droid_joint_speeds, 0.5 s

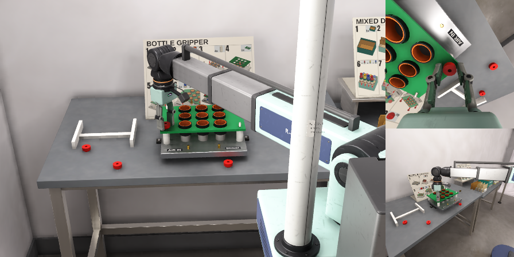R joints -34 90 159 159 0 -90 168, 691 440 115, 0 0 -100, -73 69 0, 34. Torso joints 698. Camera -847 385 923, 88 -2 -48, -4 -100 -3

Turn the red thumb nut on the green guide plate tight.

[0.00, 0.00, 0.000, 0.000, 0.00, 0.00, -0.80, 0.61, 0.000]
